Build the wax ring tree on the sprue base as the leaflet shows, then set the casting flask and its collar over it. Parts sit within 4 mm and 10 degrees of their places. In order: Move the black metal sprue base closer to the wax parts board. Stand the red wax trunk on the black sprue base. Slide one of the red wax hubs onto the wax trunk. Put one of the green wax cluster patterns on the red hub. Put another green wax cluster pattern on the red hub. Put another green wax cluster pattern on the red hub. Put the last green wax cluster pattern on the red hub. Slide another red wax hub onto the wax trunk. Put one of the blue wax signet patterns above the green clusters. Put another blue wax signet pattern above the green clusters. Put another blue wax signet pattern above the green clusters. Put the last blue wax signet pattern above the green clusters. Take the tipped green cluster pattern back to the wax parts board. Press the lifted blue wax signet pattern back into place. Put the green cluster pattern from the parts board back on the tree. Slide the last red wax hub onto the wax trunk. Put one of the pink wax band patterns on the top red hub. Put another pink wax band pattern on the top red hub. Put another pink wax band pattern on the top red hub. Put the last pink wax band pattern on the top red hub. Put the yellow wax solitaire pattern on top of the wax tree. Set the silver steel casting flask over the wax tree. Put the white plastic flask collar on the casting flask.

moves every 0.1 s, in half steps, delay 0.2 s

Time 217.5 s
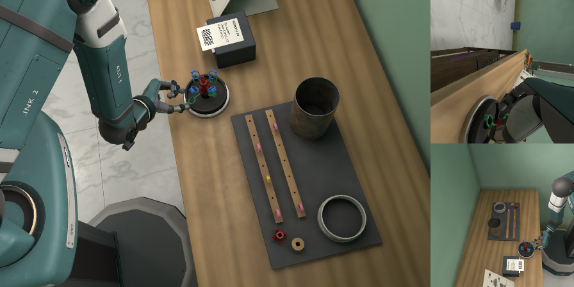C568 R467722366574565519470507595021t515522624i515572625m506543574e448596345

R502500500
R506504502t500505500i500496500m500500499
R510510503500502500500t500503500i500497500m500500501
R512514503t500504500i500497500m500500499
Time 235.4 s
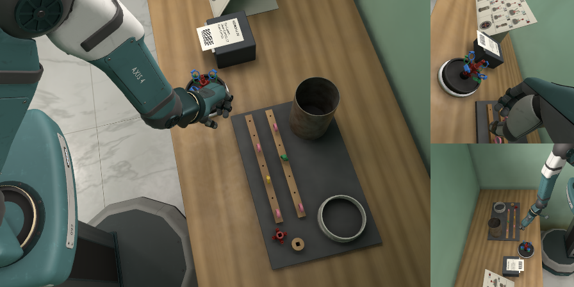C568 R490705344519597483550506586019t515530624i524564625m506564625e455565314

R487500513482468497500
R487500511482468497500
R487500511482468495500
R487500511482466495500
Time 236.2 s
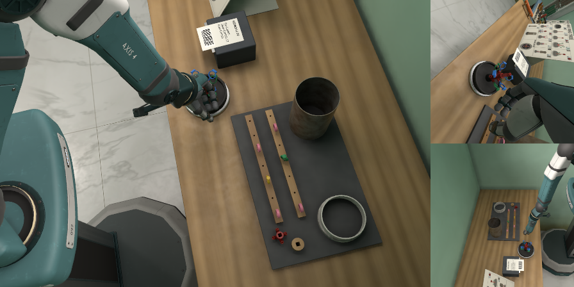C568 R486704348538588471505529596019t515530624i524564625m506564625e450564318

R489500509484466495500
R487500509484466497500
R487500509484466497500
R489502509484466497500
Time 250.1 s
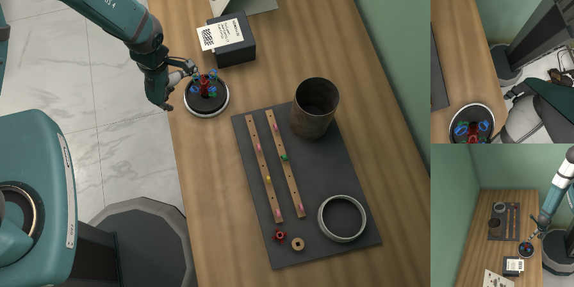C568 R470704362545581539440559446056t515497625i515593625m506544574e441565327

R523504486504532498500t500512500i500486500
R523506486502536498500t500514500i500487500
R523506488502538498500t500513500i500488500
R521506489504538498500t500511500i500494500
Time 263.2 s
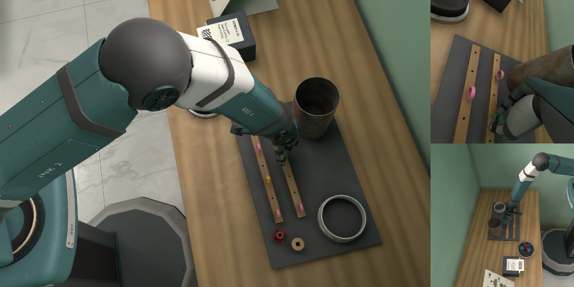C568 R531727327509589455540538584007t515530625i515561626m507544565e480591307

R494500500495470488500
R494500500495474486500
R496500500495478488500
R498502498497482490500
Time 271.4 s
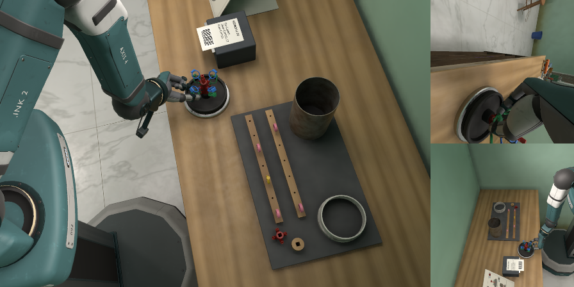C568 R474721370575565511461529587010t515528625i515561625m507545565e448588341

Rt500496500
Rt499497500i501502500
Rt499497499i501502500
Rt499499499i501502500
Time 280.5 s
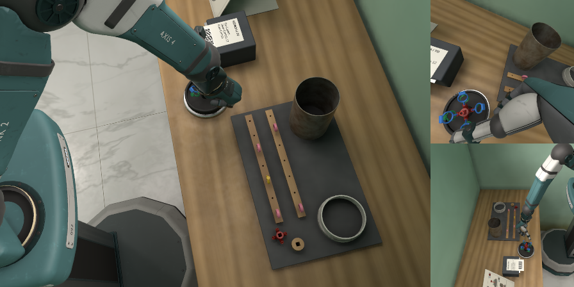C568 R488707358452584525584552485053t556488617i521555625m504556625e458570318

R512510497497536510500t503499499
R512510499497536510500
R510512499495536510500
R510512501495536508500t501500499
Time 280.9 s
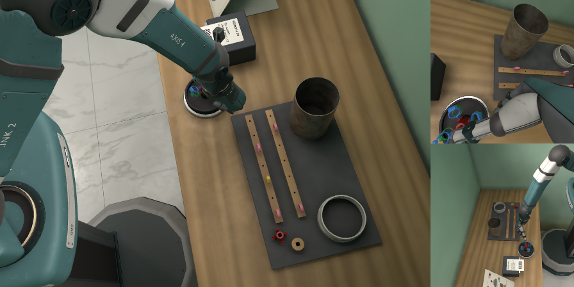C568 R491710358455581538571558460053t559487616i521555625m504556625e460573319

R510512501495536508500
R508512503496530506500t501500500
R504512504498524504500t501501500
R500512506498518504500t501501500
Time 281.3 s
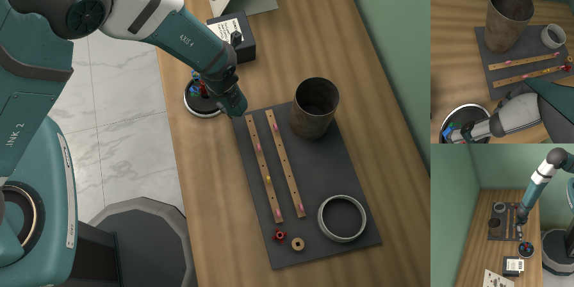C568 R493712359461580546554560441053t560487615i521555625m504556625e462576321

R498510506498510502500t502500499
R498506504500504502500
R500502502500502500500t501500500
Rt501501500
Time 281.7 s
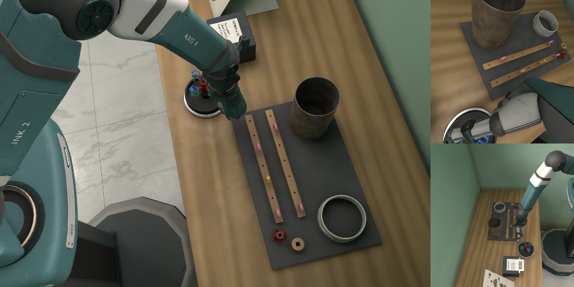C568 R493714360464580548548560436053t561488615i521555625m504556625e462578322

Rt502501500
Rt502496498
Rt502493496
Rt503493496
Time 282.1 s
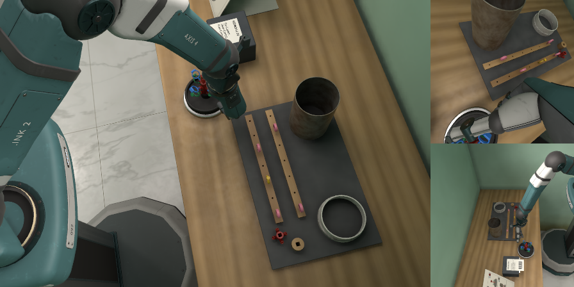C568 R493714360464580548547560436053t563488614i521555625m504556625e462578322

Rt503496497
hold
Rt503500498
Rt503500498
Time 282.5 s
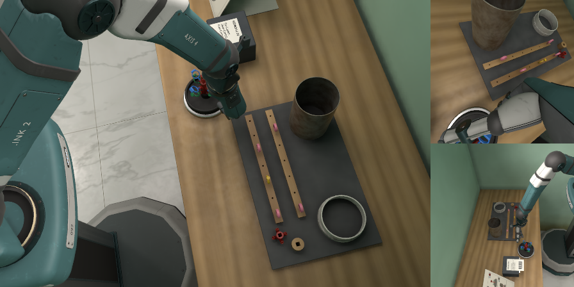C568 R493714360464580548547560436059t566481610i521555625m504556625e462578322

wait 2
Rt501501500
hold
Rt501501500
hold
Rt501500499
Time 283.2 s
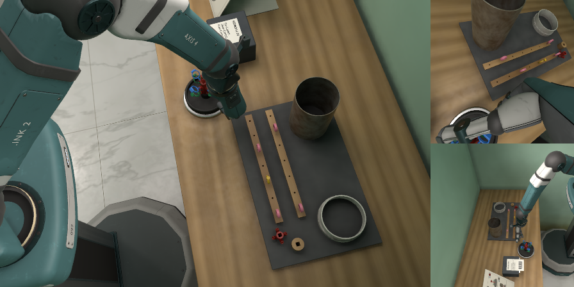C568 R493714360464580548547560436058t570483608i521555625m504556625e462578322

R496506506500498500500
R491514513500496500500
R489520517500494500500t501501500
R487522517500494500500
R487520517500494500500
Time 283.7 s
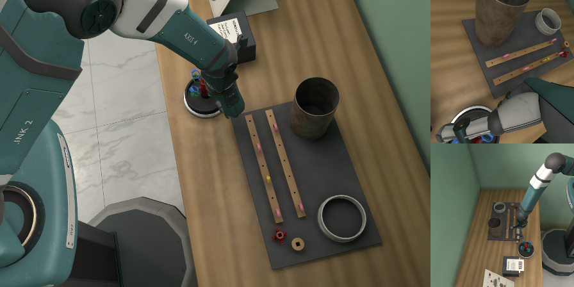C568 R491717363463580547549560437058t571483607i521555625m504556625e462581324

R487520519500494500500t501500500
R489518517500494500500
R491514511
R496506506t502499498
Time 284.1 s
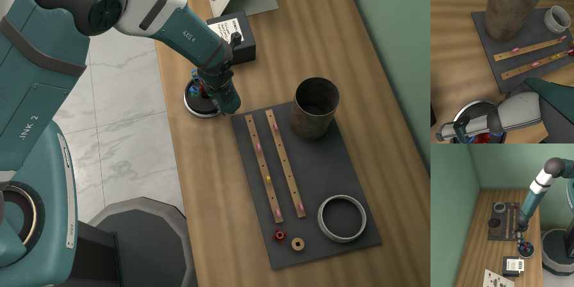C568 R488721366461580545552560439058t572483607i521555625m504556625e462584328

R498500504500498500500
R498498504
R498496504
R498496502t501501500
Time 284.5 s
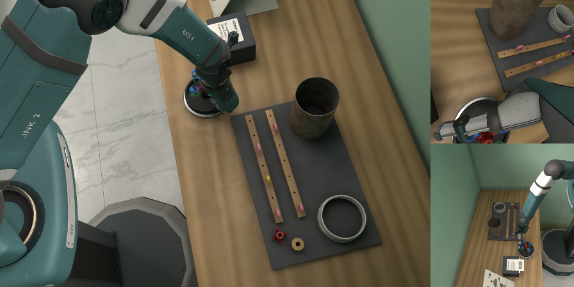C568 R487722368460580545553560440058t574482606i521555625m504556625e461585329

R498496502
R498496502
R498496502500498500500t502500499
hold
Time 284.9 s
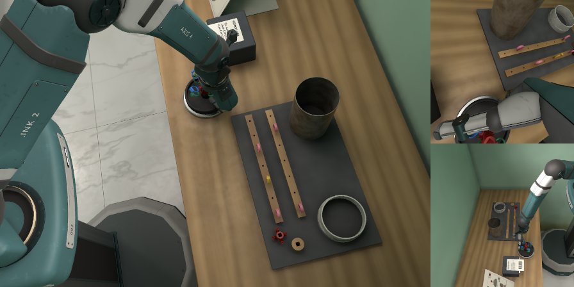C568 R487721368460580545553560440057t575483606i521555625m504556625e461585329

R498498502t502499498
Rt503500498
R500498500
hold
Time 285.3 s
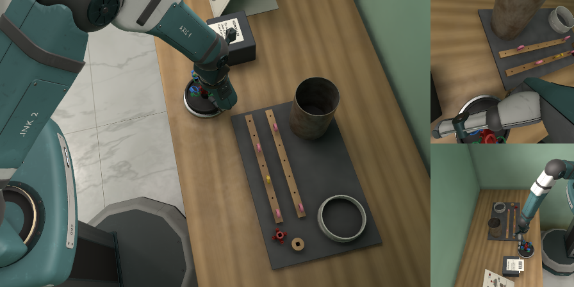C568 R487721368459580544553560440058t577483604i521555625m504556625e460584329

Rt502500498
Rt502500498
hold
Rt501501500
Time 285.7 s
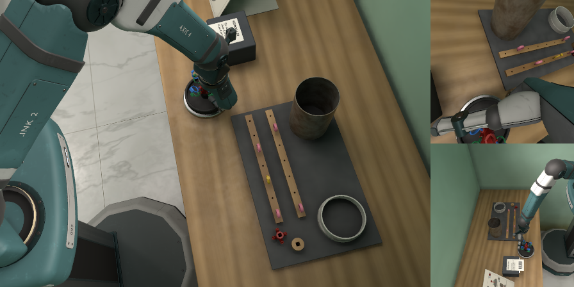C568 R487721368459580544553560440057t580483602i521555625m504556625e460584329

Rt501502500
hold
Rt501500500
Rt501500500
hold
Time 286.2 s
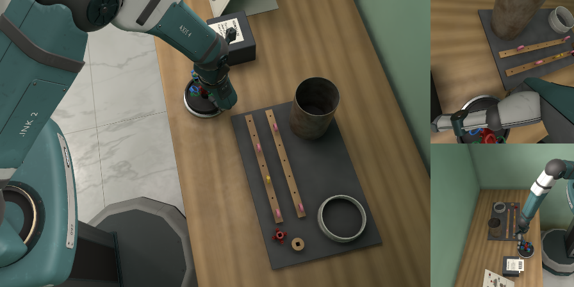C568 R487721368459580544553560440057t582484601i521555625m504556625e460584329

Rt502499498
Rt502499498
hold
Rt503501498
Rt503501498
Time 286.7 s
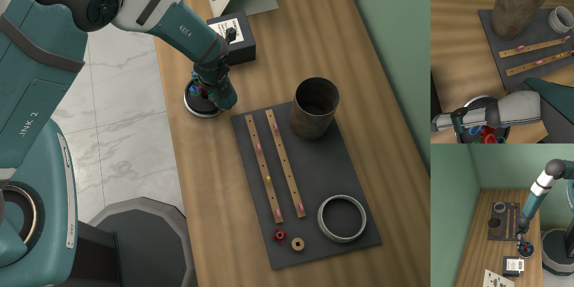C568 R487721368459580544553560440057t584484599i521555625m504556625e460584329

hold
Rt503501498
Rt503501498
R500502498
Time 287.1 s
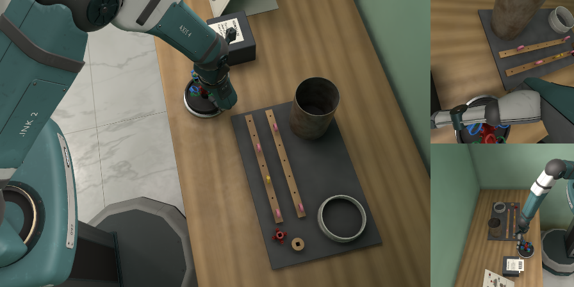C568 R487721368459580544553560440056t586485597i521555625m504556625e460584329

R502504498t503501498
R502504498t503501498
R502502498
R502502496500502500500t503501498
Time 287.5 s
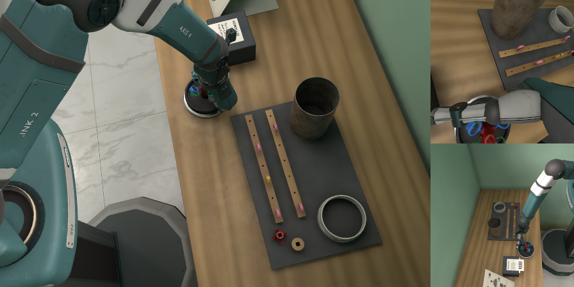C568 R487721368459580544553560440055t590486595i521555625m504556625e461585329

R502502496t503500497
R504500494t502500498
R511490487500504498500t502500497
R518478479500506498500t503501497
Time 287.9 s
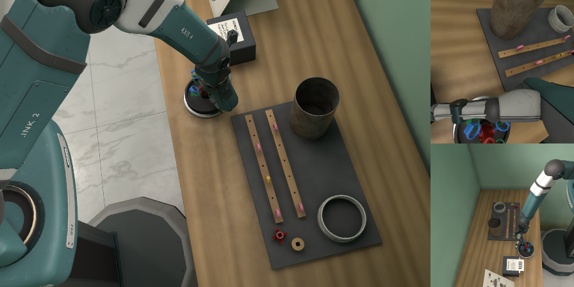C568 R487722368460580545553560440054t593487592i521555625m504556625e461585329

R520464475500508500500t502500498
R518460475500508500500t501501500
R513464483t501500499
R509476491500502500500t502501498
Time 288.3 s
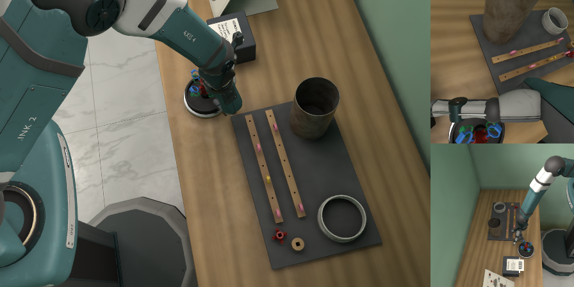C568 R491716363463580547550560438053t596487589i521555625m504556625e462579324

R504488496t502501498
hold
hold
R500500500t498500503i501503501m500503501
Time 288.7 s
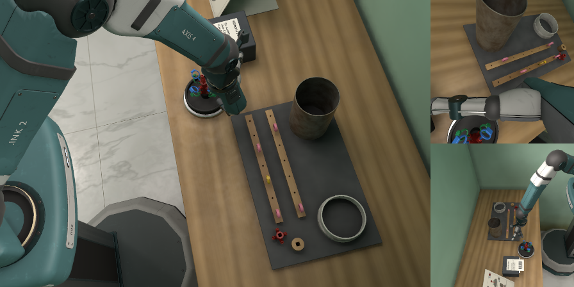C568 R493712361463580548549560437052t598489587i521555625m504556625e461577322

Rt470501525i503536500m502536500
Rt436500535i503546500m502547500
Rt427499529i502540498m502541499
Rt448500514
Ri500508498m501509499
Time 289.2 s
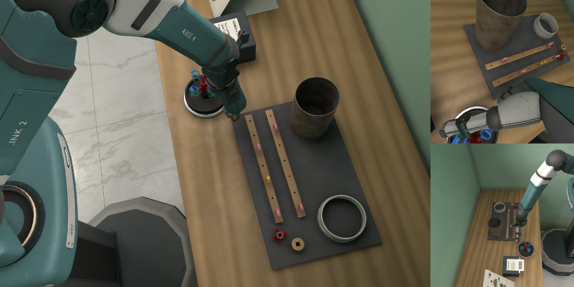C568 R493712361463580548549560437095t544487620i524597627m506597626e461577322

Rt490501500
Rt494501500i500503499
hold
hold
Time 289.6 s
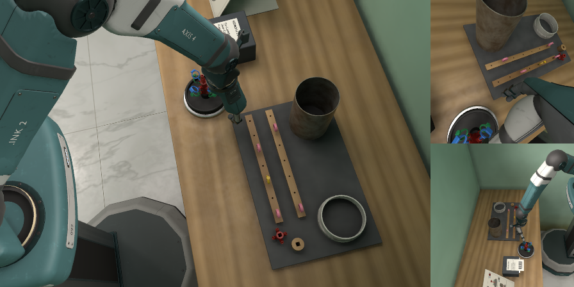C568 R493712361463580548549560437096t517488623i524605624m507606626e461577322

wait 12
Ri499504499m500496500
Ri497504499m498479497
Ri494503498m498452481
Ri493501499m500444458
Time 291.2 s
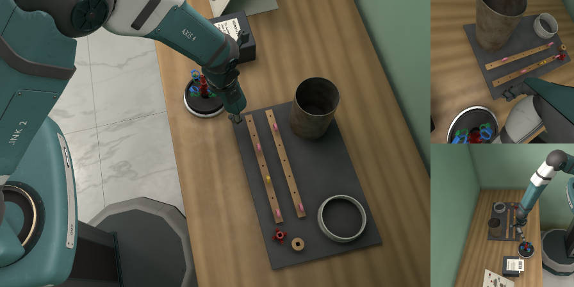C568 R493712361463580548549560437096t515488623i523604625m506604625e461577322

Rm501460454
hold
hold
Rm500499495
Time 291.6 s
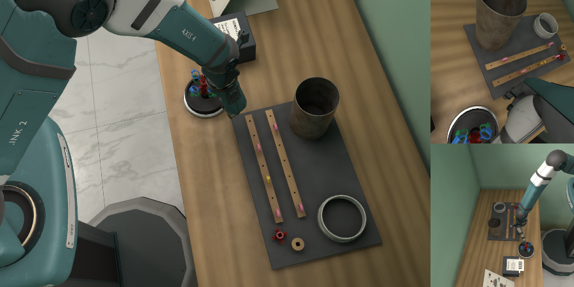C568 R493712361463580548549560437072t515488623i516604625m506545583e461577322

hold
hold
hold
hold
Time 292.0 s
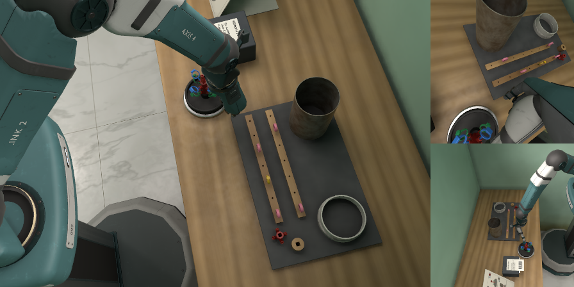C568 R493712361463580548549560437071t515488623i516604624m506543574e461577322

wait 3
R503492488t500508501i500495501
R508484475502500496500t500517501i500487501
R514488447507498492500t500516501i500487501
R522494423509498487500t500513500
R527502408509498485500t500513500i500492499
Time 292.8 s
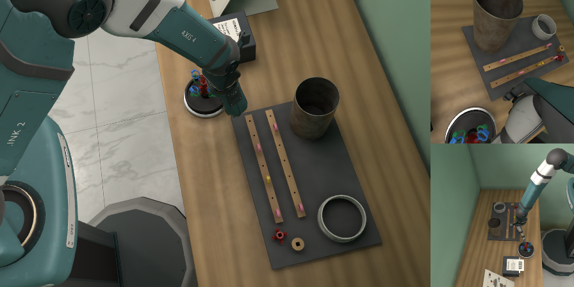C568 R494710358465580549550560438055t515499624i516594627m506543574e462574318

R529508402507498482500t500514500i500490499
R531512402507496480500t500514500i500489500
R531514402506496478500t500511500i500488500
R533516402502496478500t500509500i500488500
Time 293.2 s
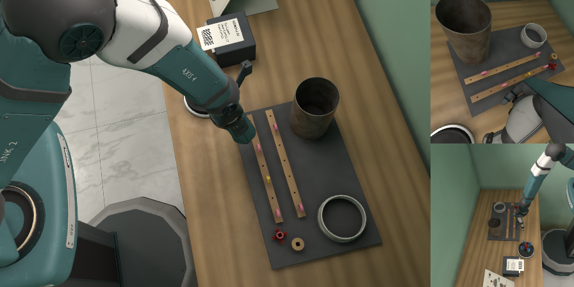C568 R500711338473580553558557443034t515514624i516583625m506543574e467571306

R535516402500496476500t499500500i500495500
R537516402498494474500t500502499i500496499m500500499
R535516400494494473500t500502500i499496500m501500500
R535514400492496473500
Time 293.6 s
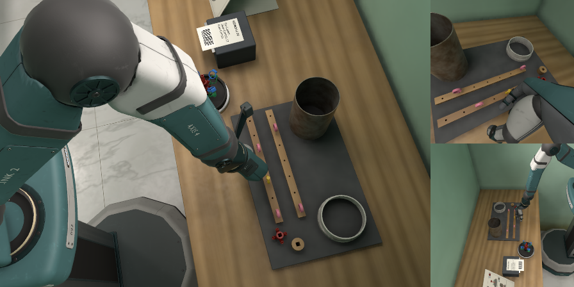C568 R509714316487584553571545446020t515522624i516572625m506543574e473573295

R533512400490496473500t500503500m500500501
R529512402488498475500i500497500m499500500
R525514406488500477500t500507499i501493499m500500497
R520516417487500479500t500501500i500497499m500501500
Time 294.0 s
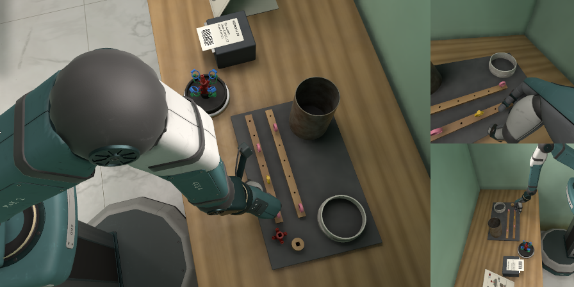C568 R516717298500588548579529446015t515525624i515568625m506543574e479577282

R517518433489500483500i500501500
R509518457493502489500m500500502
R504518476496502494500
R503512488
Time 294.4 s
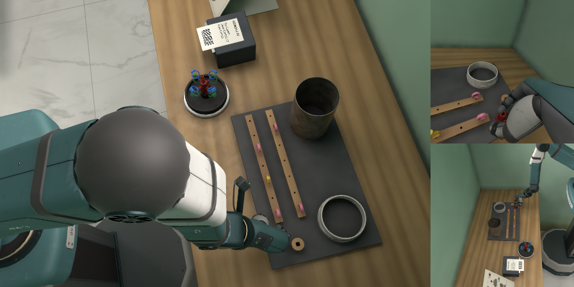C568 R521721282513590541582514445012t515528624i515566625m506544574e483583273

hold
R500500498
hold
Rt500502500i501497500m499500498
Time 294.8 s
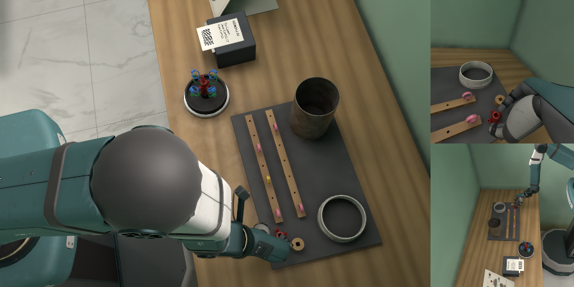C568 R521723280515591540582512444013t515527624i515567625m506543574e484585272

hold
Ri501497500m499500498
Ri501498500m500500498
Ri501499500m500500498
Rm500500498
Ri501500500m500500498
Rm500500498
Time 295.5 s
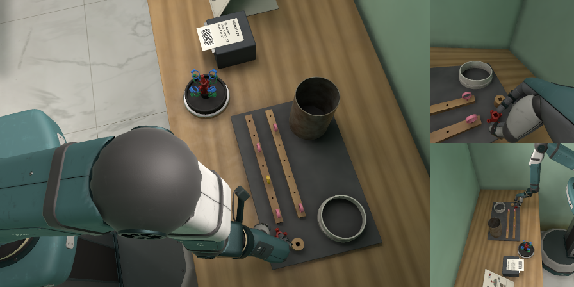C568 R521723280515591540582512444010t515529624i518564625m506543569e484585272

Ri501500500
Ri501500500m500499498
hold
Ri501500500
Ri501500500m500499499
R502500498i501500500m500499498
R510502495i501500500
R519508493498500500500i501500500m500499498
R517520493i501500500m500499498
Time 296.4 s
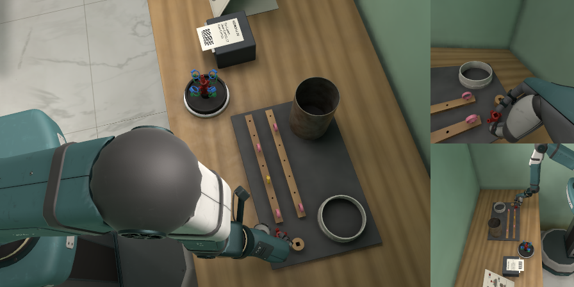C568 R522723279515591540582511444009t515529624i520563625m506542566e484585272

R508528495m500499498
R502528498
R500522500
R500512500496494502500
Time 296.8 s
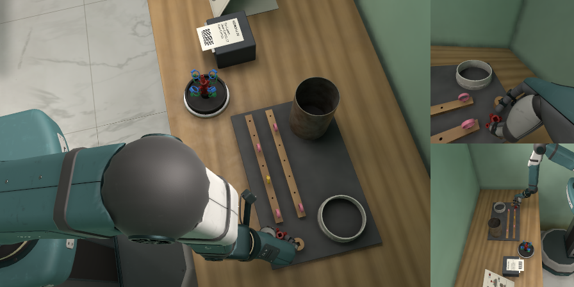C568 R525727278514591539582511444008t515529624i521563625m506541564e486590271

R502504500492488503500
R504498500488484505500
R504498502488480505500
R502498502485478507500
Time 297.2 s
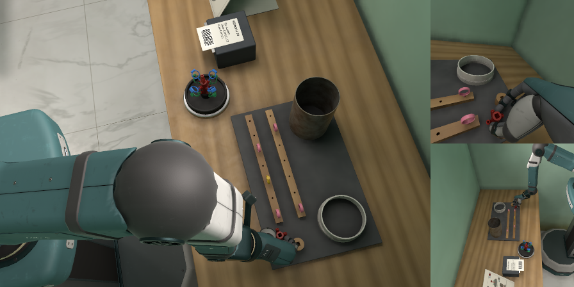C568 R525729278510593535586510450008t515529624i521563625m506540564e487591272

R502498502483474507500
R504498504482472505500
R504498504482472503500
R502498504482472503500
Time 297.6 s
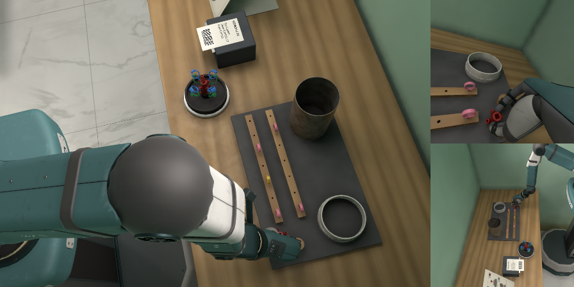C568 R525729278501597526593509463008t515529624i521563625m506540564e486589273

R502500504484472503500
R502500504484472501500
R502500504482472501500
R502498504482472499500
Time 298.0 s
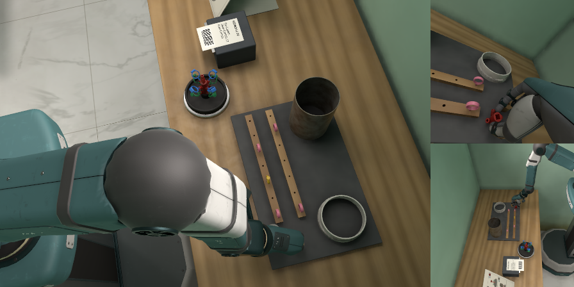C568 R525729279495599512598507483008t515529624i521563625m506540564e486588274

R500498504484472499500
R500500506482472497500
R500500506482472497500
R500500504482472497500
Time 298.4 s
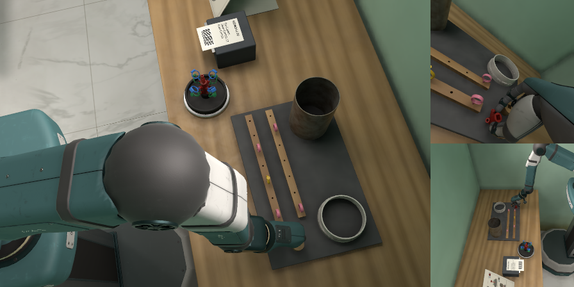C568 R526729279495600498600505503008t515529624i521563625m506540564e486588275

R500500504482474495500
R498500504482474493500
R498500506482474493500
R498502506483474491500
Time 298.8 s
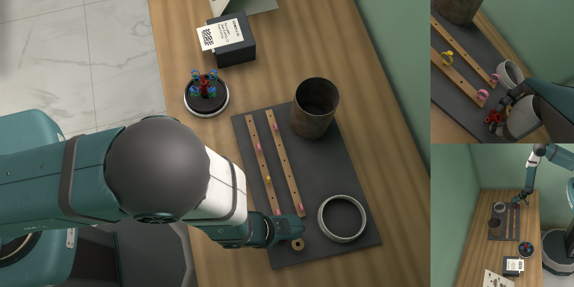C568 R526729279501599485597503523008t515529624i521563625m506540564e486589277

R498502504485478491500
R498500502487482491500
R498500502490486493500
R498500502492488493500
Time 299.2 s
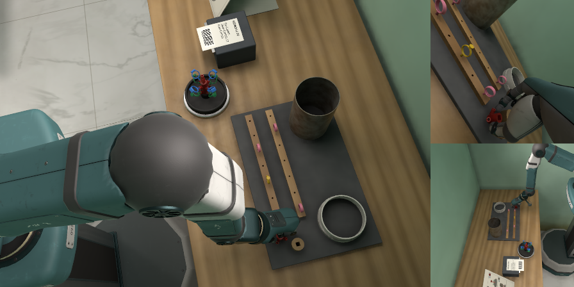C568 R526729280511596474592501540008t515529624i521563625m506540564e486590278

R498500502492490493500
hold
R500500500498498500500
R500500500
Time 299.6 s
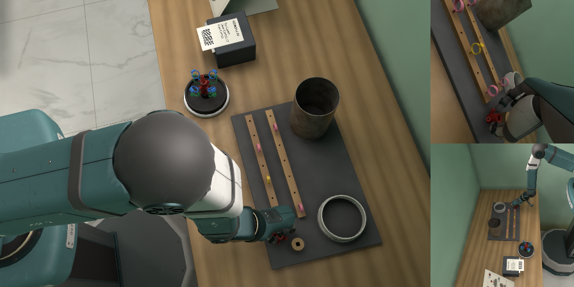C568 R525729280518593469588499548008t515529624i521563625m506540564e487591279

hold
Ri500497500
Ri501497500
hold
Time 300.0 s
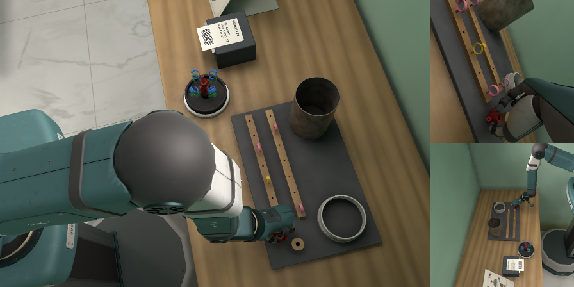C568 R525729280518593469588499548008t515529624i521563625m506540564e487591279

Ri500497500
Ri500497500
hold
Ri500497500
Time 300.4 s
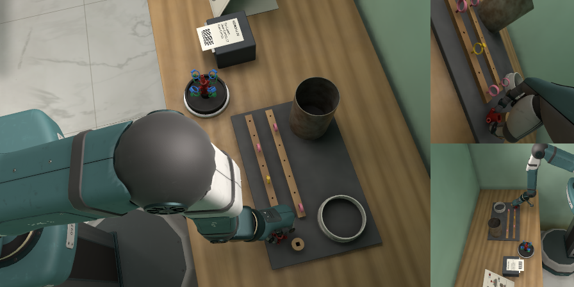C568 R525729280518593469588499548006t515529624i521560626m506540564e487591279

Ri500497499
Ri499496499
Ri499496499
Rt501502501
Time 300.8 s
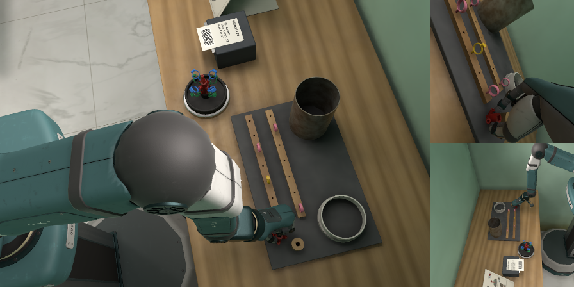C568 R525729280518593469588499548005t515528624i521557625m506540564e487591279

Rt501504501i500497500
Rt501504500i501496499
Ri501495499
R500500500i500494498
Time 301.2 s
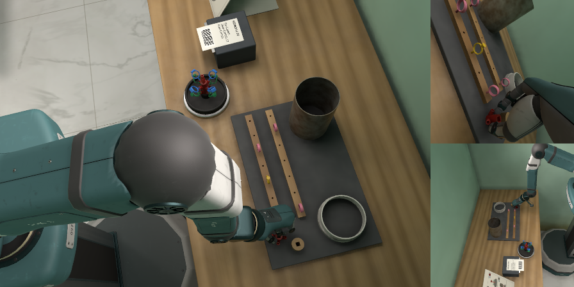C568 R525729280518593469588499548005t515528625i521556626m506540564e487591279

R500496500
R500488500
R500482500
R500480500
